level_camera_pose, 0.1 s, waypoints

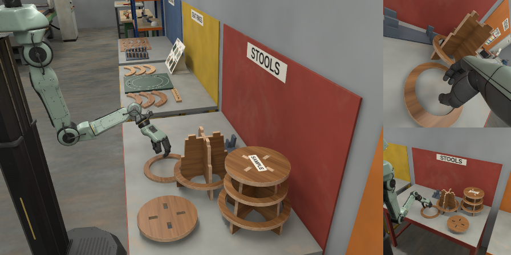R -181 888 1418, 8 100 -2, 80 -8 -60, 39, tips 20 27 149, 31 85 150, 8 85 150, -13 48 79. Base. Camera 976, -1 46 89, 100 2 0
R455722604508600498580492440039t500500500i500500500m500500500r500500500 B500500500

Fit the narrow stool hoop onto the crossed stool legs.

R440730615502600503579500439039t500499501r500500499
